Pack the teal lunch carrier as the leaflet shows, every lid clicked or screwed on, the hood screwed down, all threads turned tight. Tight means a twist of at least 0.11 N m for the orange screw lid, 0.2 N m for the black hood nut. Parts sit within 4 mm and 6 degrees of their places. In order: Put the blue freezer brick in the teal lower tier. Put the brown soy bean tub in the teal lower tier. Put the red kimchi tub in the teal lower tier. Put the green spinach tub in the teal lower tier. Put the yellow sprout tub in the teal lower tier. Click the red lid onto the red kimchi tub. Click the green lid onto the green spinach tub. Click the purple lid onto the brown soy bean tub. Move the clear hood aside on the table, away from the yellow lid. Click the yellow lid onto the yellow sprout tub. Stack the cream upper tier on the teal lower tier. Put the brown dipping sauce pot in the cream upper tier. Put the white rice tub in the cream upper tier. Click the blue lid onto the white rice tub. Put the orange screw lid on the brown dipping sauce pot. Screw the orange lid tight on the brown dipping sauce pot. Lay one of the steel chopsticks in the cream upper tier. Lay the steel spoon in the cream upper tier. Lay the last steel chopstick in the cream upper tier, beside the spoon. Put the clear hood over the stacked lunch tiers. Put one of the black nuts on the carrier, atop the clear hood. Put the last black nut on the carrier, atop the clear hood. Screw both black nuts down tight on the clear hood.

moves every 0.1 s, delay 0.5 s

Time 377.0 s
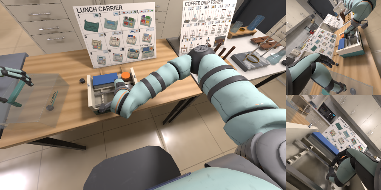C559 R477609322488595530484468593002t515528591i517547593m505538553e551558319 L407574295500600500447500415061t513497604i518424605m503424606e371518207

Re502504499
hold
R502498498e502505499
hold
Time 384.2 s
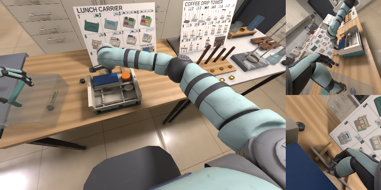C559 R460622352506598480468521592002t513533604i518547605m503548605e536565315 L407574295500600500447500415061t513497604i518424605m503424606e371518207

R501449499
R501447499500500500500
R503455494502501501500
R506468489504501501500
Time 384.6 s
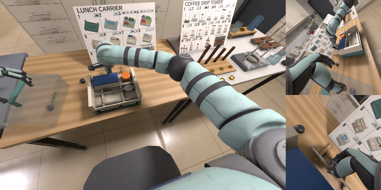C559 R460618351506598480468521592002t513533604i518547605m503547605e536563315 L407574295500600500447500415061t513497604i518424605m503424606e371518207

R508481481506501502500
R511491472506502502500
R514495461506502501500
R516496451505502501500
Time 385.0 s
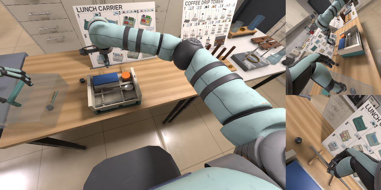C559 R460597351506598480468521593002t513533604i517547605m503547605e538551318 L407573295500600500447500416061t513497604i518424605m503424606e371518207

R517496447504502501500
R517497448504501501500
R515504453503501501500
R513512460502501500500
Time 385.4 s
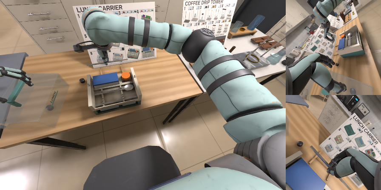C559 R463588343503599489470512595002t513533604i517547605m503547605e544546319 L407573295500600500447500416061t513497604i518424605m503424606e371518207

R509518475501501500500
R504519489
R502511497
R501503499
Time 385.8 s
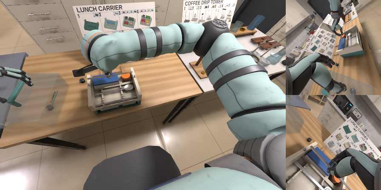C559 R469586322500600498472502596002t513533604i517547605m503547605e549540320 L407573295500600500447500415061t513497604i518424605m503424606e371518207

hold
R501498498
hold
hold
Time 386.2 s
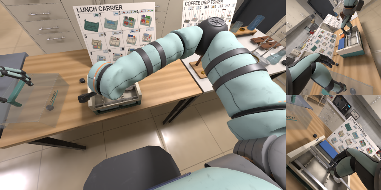C559 R473594311499600500473500596002t513533604i517547605m503547605e546540320 L407573295500600500447500415061t513497604i518424605m503424606e371518207

hold
R501504499500498500500
R500510498501496500500
R500513498
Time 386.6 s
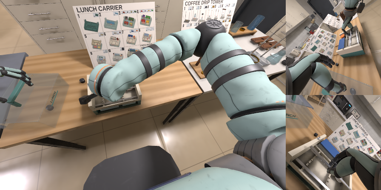C559 R473595310500600500473500596002t513533604i517547605m503547605e546541320 L407573295500600500447500415061t513497604i518424605m503424606e371518207

R501515499e502519499
R502515499e503519499
R501513499e502513500
R501508499
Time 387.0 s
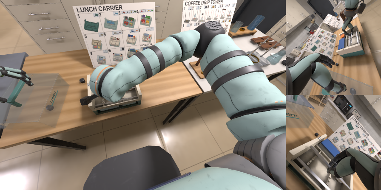C559 R473596310500600500471500596002t513533604i517547605m503547605e546542320 L407573295500600500447500415061t513497604i518424605m503424606e371518207

hold
hold
hold
hold
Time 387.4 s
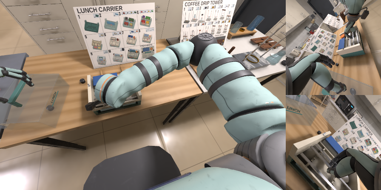C559 R472604310500600500470500595002t513533604i517547605m503547605e547549320 L407574295500600500447500415061t513497604i518424605m503424606e371518207

R501499500
R501500501499500500500
R501500500
R501500499
R501501499
R501502499
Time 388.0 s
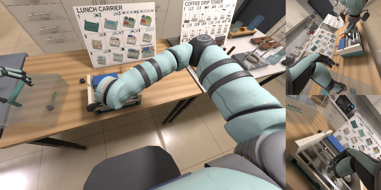C559 R472605310500600501470499595002t513533604i517547605m503547605e547551320 L407574295500600500447500415061t513497604i518424605m503424606e371518207

R501503499
R501503499t500506498i500495498
Rt500502500i500498500m500499500
Rt500499500i500501500m500501500
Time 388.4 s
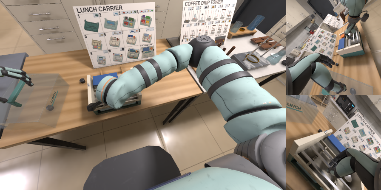C559 R472606310500600500470500595002t513533604i517547605m503547605e547551320 L407574295500600500447500415061t513497604i518424605m503424606e371518207

Rt500499500i500501500m500502500
Rt500499500i500502500m500502500
Rt500498500i500503500m500503500
Ri500502500m500502500
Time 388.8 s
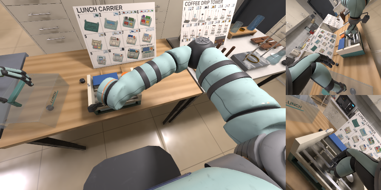C559 R472608310500600500470500595002t513533604i518547605m503547605e547553319 L407574295500600500447500415061t513497604i518424605m503424606e371518207

Rt500498500i500501500
Rt500498500
Rt500498500i500501500m500501500
hold
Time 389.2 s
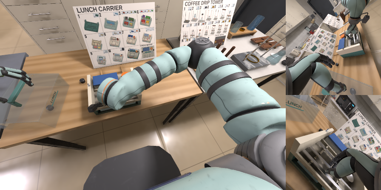C559 R472608310500600500470500595006t513531604i518549605m503549605e547553319 L407574295500600500447500415061t513497604i518424605m503424606e371518207

hold
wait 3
R501496499
R501494499
R501493499
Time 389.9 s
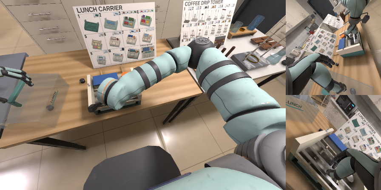C559 R472608310500600500470500595012t512528604i518552605m503552605e547553319 L407574295500600500447500415061t513497604i518424605m503424606e371518207

R501492499
hold
hold
Rt500499500
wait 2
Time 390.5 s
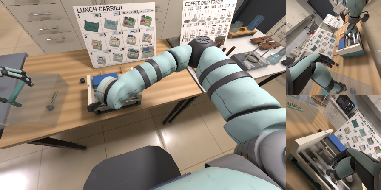C559 R472606310500600500470500595012t512527604i518552605m503552605e547551320 L407574295500600500447500415061t513497604i518424605m503424606e371518207

R502490500 L501499501500496500500t500494500i500505500m500505500
R504480500500499500500 L500499504500491500500t500489500i500511500m500511500
R513475503500496500500 L499499506500487500500t500488500i500512500m500512500
R524473507500493500500 L499500508500484500500t500499500i500501500m500501500
R536476511500489500500 L499500509500482500500t500494499i500503499m500502499
R545481514500486500500 L499500509501482501500t500498500i500504500m500504500
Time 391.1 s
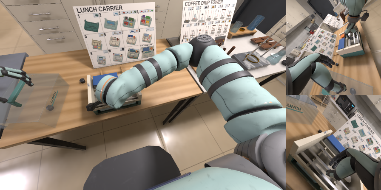C559 R472605310500600500470500595012t512527604i518552605m503552605e547551320 L407574295500600500447500415061t513497604i518424605m503424606e371518207

R548483515500485500500 L499500508501482501500t500496500
R548484515500484500500 L499500508500482500500t500499500i500501500m500501500
R548484515500484500500 L499501508500482500500t500492499i499504499m500502499
R548483515500484499500 L498501508500482501500t500499500i500501500m500501500
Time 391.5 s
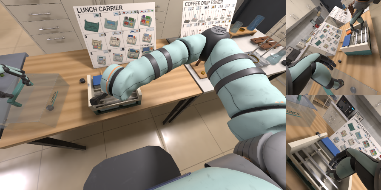C559 R478595312500600500464500593013t512526604i518552605m503552605e555544320 L406574298501600500463500407040t513487605i518434606m503434606e371517209

R548483515500484499500 L498500508500482501500t500496500i500504500m500503500
R548484516500485500500 L498500508500482500500t500502500i500499500m500501500
R548484515500485500500 L498501508501482500500t500502500i500499500
R546484515500485500500 L498501508501482500500m500499500
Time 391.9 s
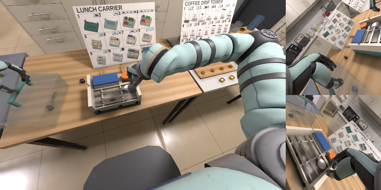C559 R498588318499600500444500583013t512526604i518552605m503552605e585543314 L404575302501600500490500400034t513484604i518438605m503437606e371515213

R541485514500486500500 L498500508500482500500
R536487512500488499500 L498500508500482501500
R527490508500491499500 L498501509500482501500
R518493505500494500500 L497501509500482500500
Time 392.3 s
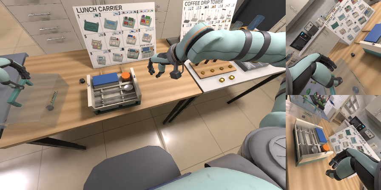C559 R519581325500600500426500567013t512526604i518552605m503552605e610535295 L403576306500600500518500402028t513481604i518440605m503439605e373512220

R510495502500497500500 L497501508500482500500
R503498500 L498500508500483500500
R500499499 L498500506500486500500
L498500504500490501500
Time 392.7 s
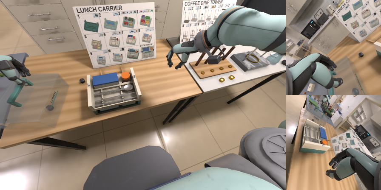C559 R537575331500600500413500550013t512526604i518552605m503552605e619526280 L402577310500600500544500410032t513483604i518439605m503438605e375509228

L499499502501494501500
hold
L500499498500500500500
hold
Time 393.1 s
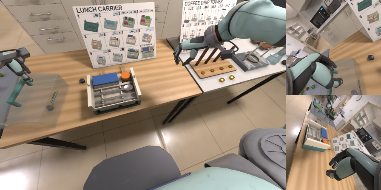C559 R542573333499600500411499545013t512526604i518552605m503552605e620525277 L401578315500600500567500426032t513483604i518439605m503438605e380505238

hold
hold
hold
R499499499 L500498499
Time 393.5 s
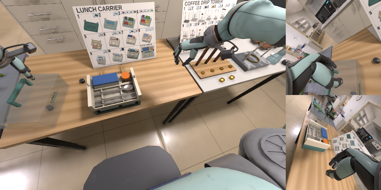C559 R542573333500600500411500545013t512526604i518552605m503552605e620525276 L401578316500600500574501433032t513483604i518439605m503438605e382504241

hold
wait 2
B500498505
B501494519
B503488536
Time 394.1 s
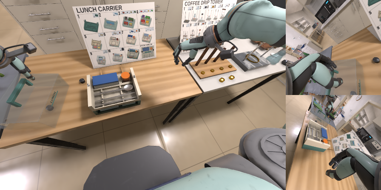C559 R542574333500600500411500545013t512526604i518552605m503552605e620525277 L401578316500600500574500433032t513483604i518439605m503438605e382504241

B504484549
B504482553
R501499499 B503483549
B502488537
B501494518
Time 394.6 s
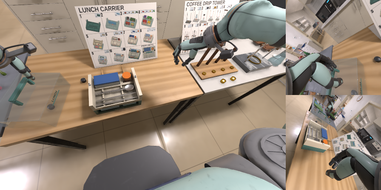C559 R542573333500600500411500545013t512526604i518552605m503552605e620525277 L401578316500600500574500433032t513483604i518439605m503438605e382504241

hold
hold
hold
hold
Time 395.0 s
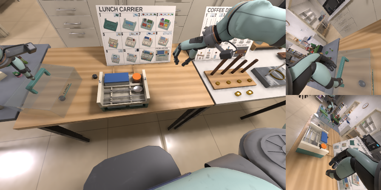C559 R542574333500600500411500545013t512526604i518552605m503552605e619525276 L401578316500600500574500433032t513483604i518439605m503438605e382504241

L500499502500495500500
L498500504500490500500
L498501506500486500500
L497501507500483500500
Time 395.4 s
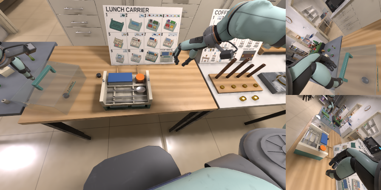C559 R542574332500600500411500545013t512526604i518552605m503552605e620525277 L401578316500600500574500433032t513483604i518439605m503438605e382504241

L497501508500482500500
L497501508500481500500
L497500508501481500500
L497500508501482500500
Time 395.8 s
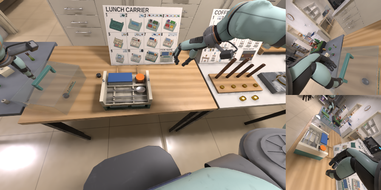C559 R542574333500600500411500545013t512526604i518552605m503552605e620525277 L400579317500600500579500439032t513483604i518439605m503438605e383504244

L497501507500485501500
L497500505500489501500
L498499502500494500500
hold
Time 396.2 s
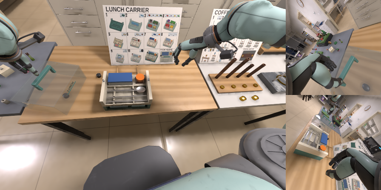C559 R542574332500600500411500545013t512526604i518552605m503552605e620525277 L399580321500600500593500462032t513483604i518439605m503438605e390502252

hold
hold
hold
hold
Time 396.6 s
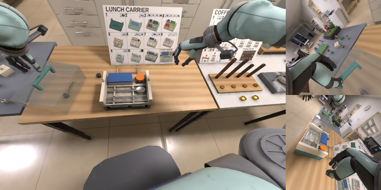C559 R542574332500600500411500545013t512526604i518552605m503552605e620525277 L398581325500600500599500485032t513483604i518439605m503438605e396502259

hold
hold
L499499498
hold
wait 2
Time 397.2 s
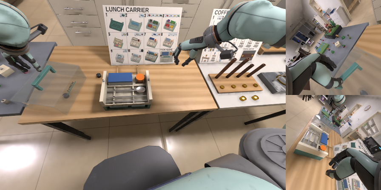C559 R542574332500600500411500545013t512526604i518552605m503552605e620525277 L398581325500600500599500486032t513483604i518439605m503438605e396502259

L500504500
L500510502
L500514502
L500516501501501500500t500498500i500502500m500503500
L499515500t500496500i500504500m500505500
L500512499t500496500i500504500m500505500
L500506499t500496500i500504500m500505500
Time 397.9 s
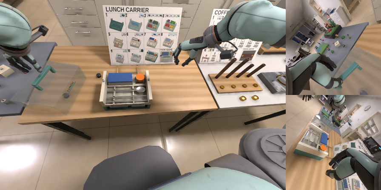C559 R542574332500600500411500545013t512526604i518552605m503552605e620525277 L398582325500600500599500486032t513483604i518439605m503438605e396502260

L500501499t500497500i500504500m500505500
Lt500497500i500504500m500505500
Lt500497500i500504500m500505500
Lt500497500i500504500m500505500
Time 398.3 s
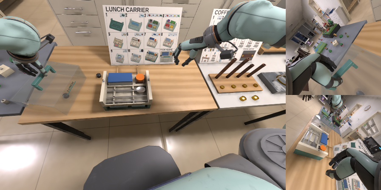C559 R542574332500600500411500545013t512526604i518552605m503552605e620525277 L398590326500600500599500486026t513481604i518441605m503442605e396506263

Lt500497500i500505500m500501500
Lt500496500i500505500m500499499
Lt500497499i500502499m500503499
Lt501487496i499508497m500507498
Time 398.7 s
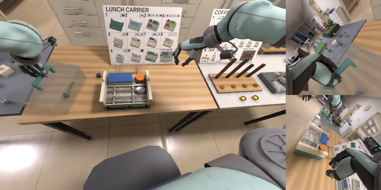C559 R542574332500600500411500545013t512526604i518552605m503552605e620525277 L398591326500600500599500485018t513477604i518446605m503448605e396507263

Lt502478491i499514493m500510496
Lt502475490i499516493m501510496
Lt503475490i499516493m501510496
hold
hold
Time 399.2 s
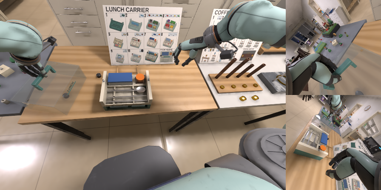C559 R542574332500600500411500545013t512526604i518552605m503552605e620525277 L398591326500600500599500485013t513475604i518449605m503449605e397507263

Lt503475489
L499497498
L499489498
L500479499
L500466499
L500456499
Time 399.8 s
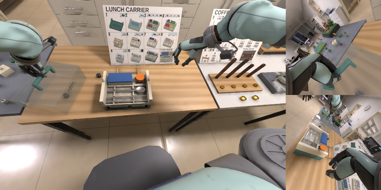C559 R542574332500600500411500545013t512526604i518552605m503552605e620525277 L398591326500600500599500485010t513473604i515451604m504450605e397507263

L503449499500501500500t500476490i502517493
L507448499500503500500
L518455498500508500500
L530465498499513500500
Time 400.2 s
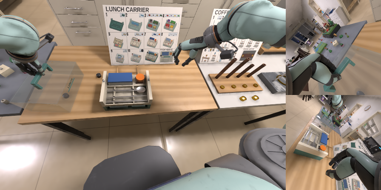C559 R542574332500600500411500545013t512526604i518552605m503552605e620525276 L398587326500600500599500485010t514473604i515450605m504451605e397505262

L538478498499516500500i498515494m500510495
L540489499500517500500
L540494499500518500500
L540495498500518499500
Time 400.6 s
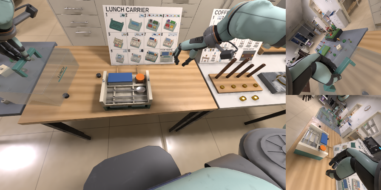C559 R542574332500600500411500545013t512526604i518552605m503552605e620525276 L399566326500600501599500483010t514473604i518450605m504451606e397496255

L539495498500518499500
L539494498500518499500
L539494498500518499500
L539494498500518500500
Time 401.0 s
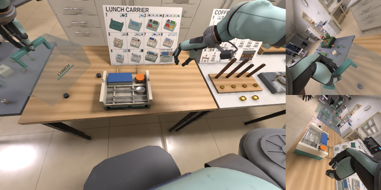C559 R542574332500600500411500545013t512526604i518552605m503552605e620525277 L415557326500600500592500461010t513473604i520451605m503450606e401491253

L539495498500518499500
L539495498500518499500
L538495498500518499500
L538494498500518499500
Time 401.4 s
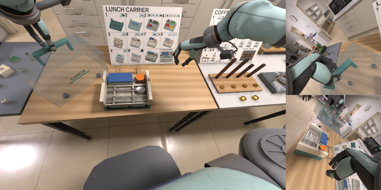C559 R542574332500600500411500545013t512526604i518552605m503552605e620525277 L433555325500600500578500437010t513474604i520451605m503450606e404490255

L539494499501518499500
L540494499501518499500
L540494498500519499500t503475489i497515493m501511494
L540496498500518499500
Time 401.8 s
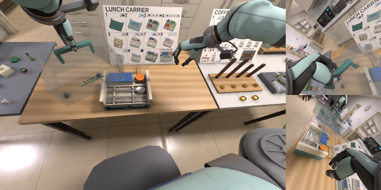C559 R542574332500600500411500545013t512526604i518552605m503552605e620525277 L450553325500600500558500418010t513474604i520451605m503450606e409489258

L535503499500515499500
L529510499500513499500
L517516498500508499500
L505517498
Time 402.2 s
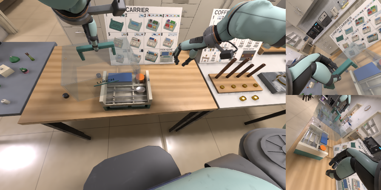C559 R542574332500600500411500545013t512526604i518552605m503552605e620525277 L468552324500600500533500406010t513474604i520451605m503450606e414490262

L500510499
hold
hold
hold
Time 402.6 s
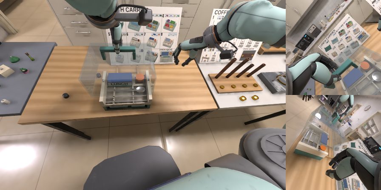C559 R542574332500600500411500545013t512526604i518552605m503552605e619525277 L484554324500600500510500400010t513474604i521452605m504450605e420493268

hold
L499499499t504474489
L499502498501499500500
L499503498501498500500
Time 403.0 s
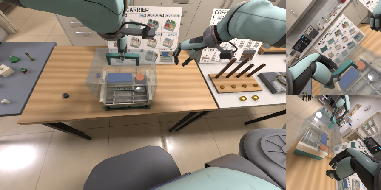C559 R542574332500600500411500545013t512526604i518552605m503552605e620525277 L485559324500600499507499400010t513474604i521452605m504450605e421495270

L499503499500497500500
L499503499500497500500
L499503499501497500500
L500503498
